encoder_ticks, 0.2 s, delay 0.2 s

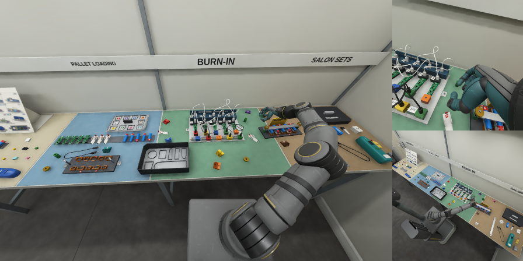R joints 58 57 41 58 14 54 -28, 593 -219 172, 5 54 -84, 100 -9 0, 10, tips 15 24 91, 14 55 92, 5 37 62. Torso joints 549. Base. Head 0 48. Camera 17 160 699, 67 0 -74, 0 -100 0
2706,2695,2510,2706,2202,2662,1729,10,15,24,91,14,55,92,5,37,62,549,0,0,2048,2048,2595

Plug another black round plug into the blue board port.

2706,2696,2510,2704,2202,2663,1728,10,15,24,91,14,55,91,5,37,62,549,39,-87,1967,2048,2595
